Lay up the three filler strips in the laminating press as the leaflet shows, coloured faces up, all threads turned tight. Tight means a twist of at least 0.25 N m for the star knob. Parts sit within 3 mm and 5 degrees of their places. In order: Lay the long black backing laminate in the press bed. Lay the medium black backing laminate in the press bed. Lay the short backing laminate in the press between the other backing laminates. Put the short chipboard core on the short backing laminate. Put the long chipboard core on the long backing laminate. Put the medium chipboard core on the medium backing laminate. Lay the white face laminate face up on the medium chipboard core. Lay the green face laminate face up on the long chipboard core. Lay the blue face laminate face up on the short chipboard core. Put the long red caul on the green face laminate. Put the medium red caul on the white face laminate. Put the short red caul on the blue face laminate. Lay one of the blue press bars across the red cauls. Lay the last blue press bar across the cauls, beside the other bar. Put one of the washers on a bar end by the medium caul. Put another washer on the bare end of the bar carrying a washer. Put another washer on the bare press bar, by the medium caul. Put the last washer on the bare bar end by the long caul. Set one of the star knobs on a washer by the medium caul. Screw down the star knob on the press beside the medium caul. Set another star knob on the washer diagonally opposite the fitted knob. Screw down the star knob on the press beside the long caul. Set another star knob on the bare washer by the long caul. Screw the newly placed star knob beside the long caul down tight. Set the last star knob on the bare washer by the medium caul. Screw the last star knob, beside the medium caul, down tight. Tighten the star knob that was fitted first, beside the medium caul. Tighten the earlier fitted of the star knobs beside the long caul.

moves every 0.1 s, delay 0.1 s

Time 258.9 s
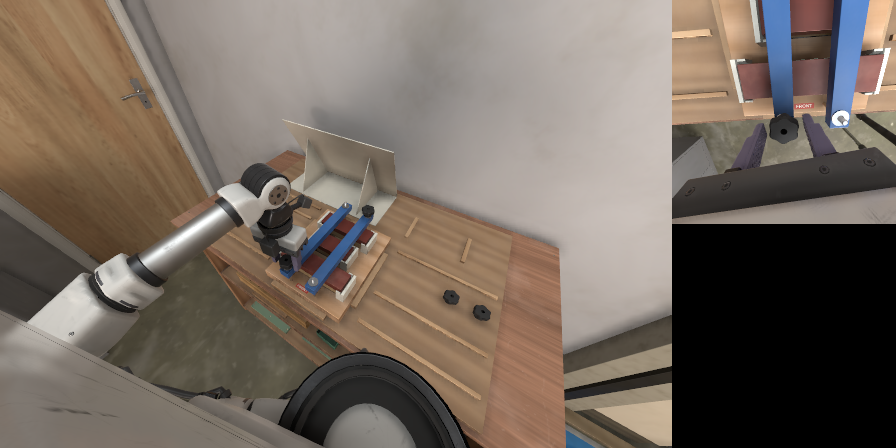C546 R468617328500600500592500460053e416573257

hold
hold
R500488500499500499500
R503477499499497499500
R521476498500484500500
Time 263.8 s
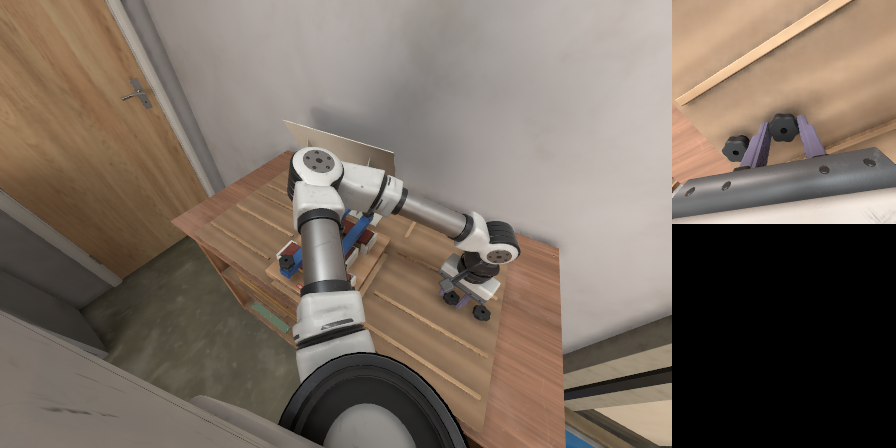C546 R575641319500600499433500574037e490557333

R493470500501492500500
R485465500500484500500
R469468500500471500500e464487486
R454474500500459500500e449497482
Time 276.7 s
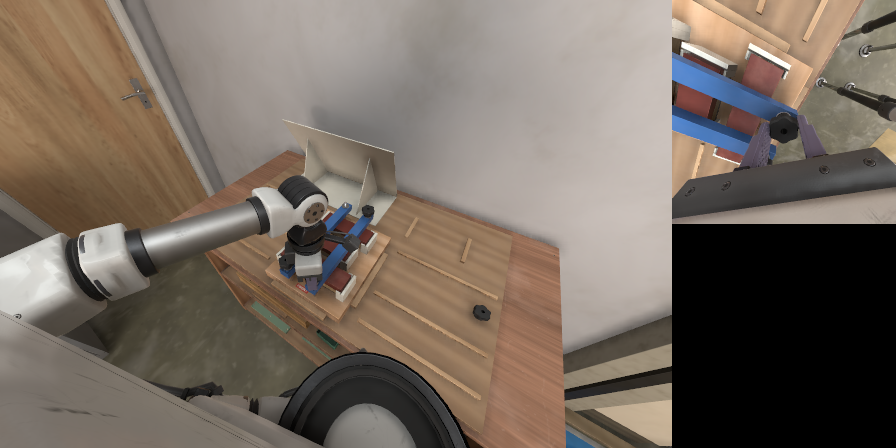C546 R485616317499600500492500400037e421548256

R500500500500554499500
R500500500500554500500e494524506
R500500500500555500500
R500500500499555499500
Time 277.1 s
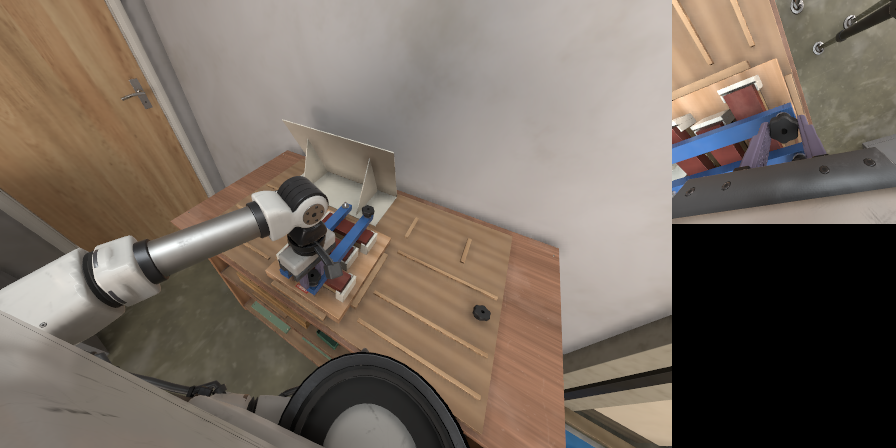C546 R485616317499600500421500438037e418558258

R500500500499554500500
R500500500499554500500
R500500500499554500500
R500500500499554500500
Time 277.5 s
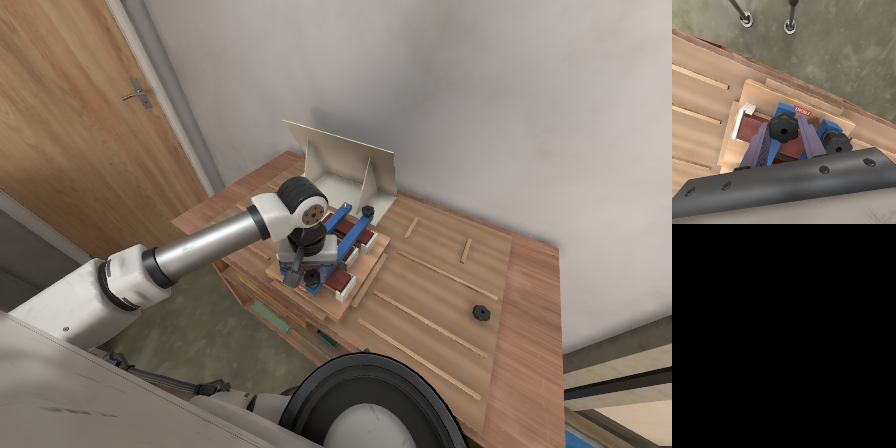C546 R485616317500600500401500515037e417566260

R500500500499555500500
R499500500499555500500e500502501
R499500500499554500500
R499500500499554500500e499506501
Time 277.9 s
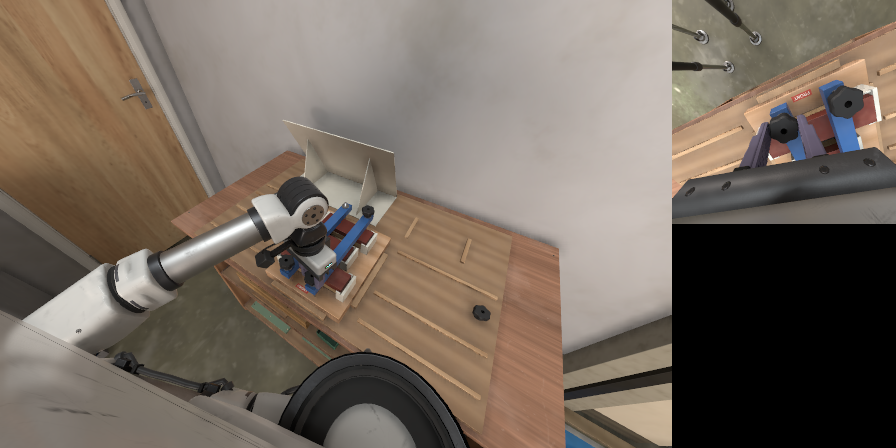C546 R485616317499600500444499583037e417570261

R499500500499555500500e501495500
R499500500499554500500
R499500500499554500500e500506502
R499500500499555500500e502494501
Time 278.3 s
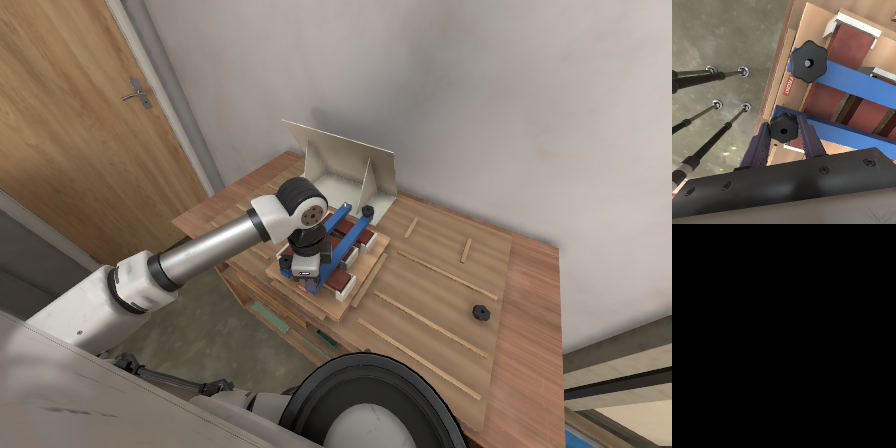C546 R485616317500600501523499597037e417571261

R499500500499554500500e501494500
R499500500499554500500
R499500500499555501500e501494501
R499500500499555501500
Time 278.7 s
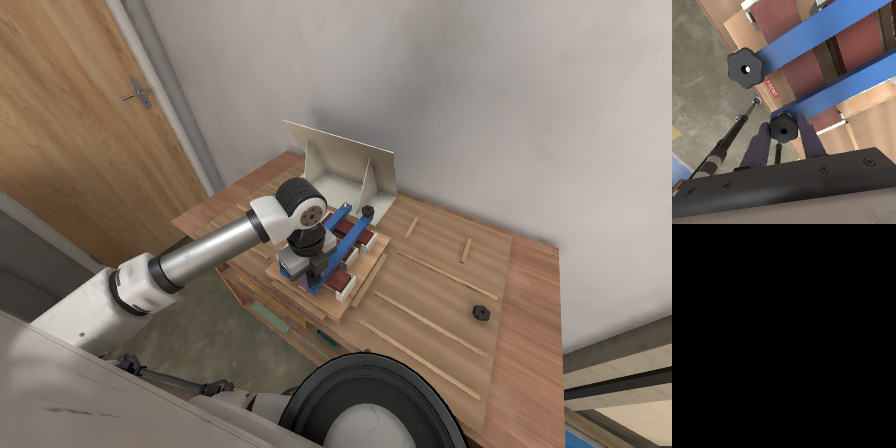C546 R485616317500600501587499549037e417570260

R499500501499554501500e500504504
R499500501499554501500e500494501
R499500501499554501500e500491500
R499500501500553501500
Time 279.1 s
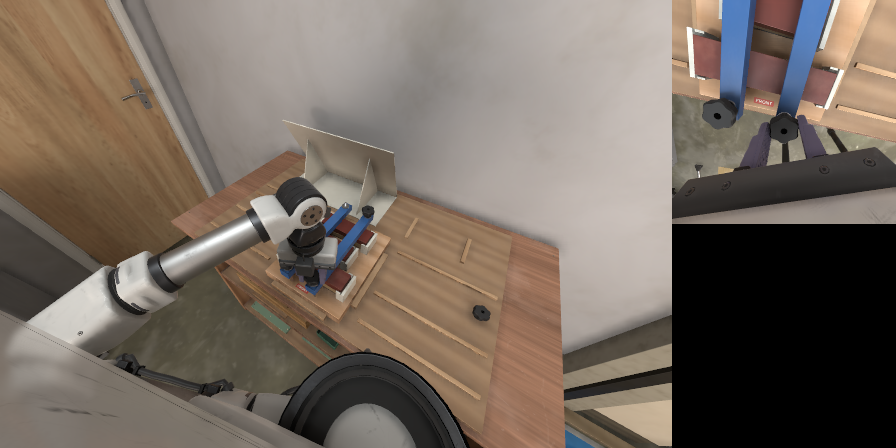C546 R485616317500600500595500470037e417570260

R500500501500536501500
R500500501500514501500
hold
hold
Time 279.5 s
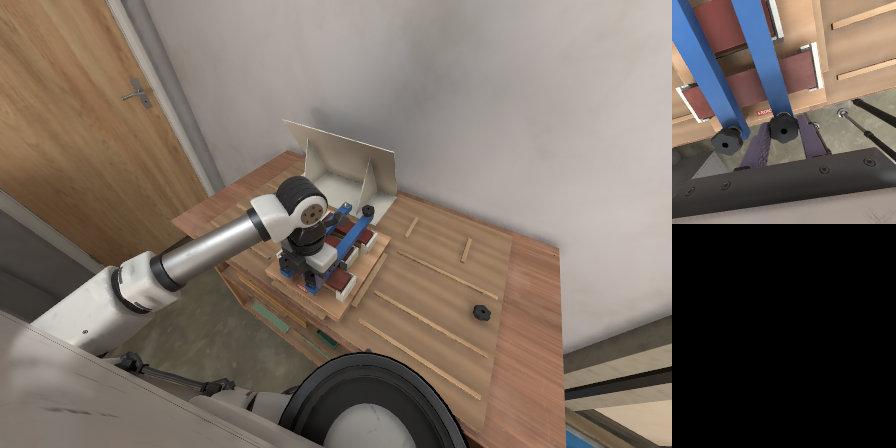C546 R485616317500600500581500441037e417572261

R500500501500500500511
hold
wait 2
R500500500
hold
